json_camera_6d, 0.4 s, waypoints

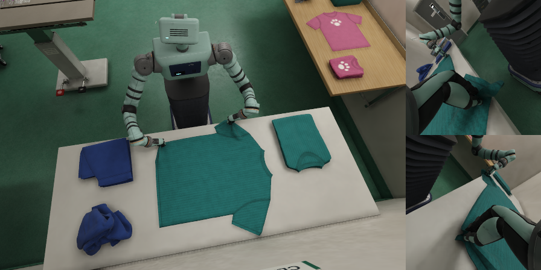R -264 64 1191, 0 38 93, 99 -16 6, 1, tips 13 28 105, 18 41 105, 4 42 105. L 189 -84 1247, 0 38 93, 99 -16 6, 0, tips 13 -31 105, 18 -43 106, 3 -44 106. Base. Camera 1147, 0 -37 -93
{"right": {"position": [-0.264, 0.064, 1.191], "rotation": [-0.167, -0.912, 0.374, 0.986, -0.156, 0.061], "gripper": 0.001, "thumb": [0.013, 0.028, 0.105], "index": [0.018, 0.041, 0.105], "middle": [0.004, 0.042, 0.105]}, "left": {"position": [0.189, -0.084, 1.247], "rotation": [-0.169, -0.913, 0.372, 0.986, -0.158, 0.060], "gripper": 0.000, "thumb": [0.013, -0.031, 0.105], "index": [0.018, -0.043, 0.106], "middle": [0.003, -0.044, 0.106]}, "base": [0.000, 0.000, 0.000]}

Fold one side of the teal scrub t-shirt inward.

{"right": {"position": [-0.269, 0.037, 1.183], "rotation": [-0.168, -0.912, 0.374, 0.986, -0.158, 0.060], "gripper": 0.000, "thumb": [0.019, 0.070, 0.079], "index": [0.014, 0.014, 0.088], "middle": [0.004, 0.028, 0.096]}, "left": {"position": [0.184, -0.113, 1.232], "rotation": [-0.168, -0.913, 0.372, 0.986, -0.157, 0.061], "gripper": 0.000, "thumb": [0.019, -0.072, 0.078], "index": [0.014, -0.014, 0.088], "middle": [0.005, -0.029, 0.097]}, "base": [0.000, 0.000, 0.000]}
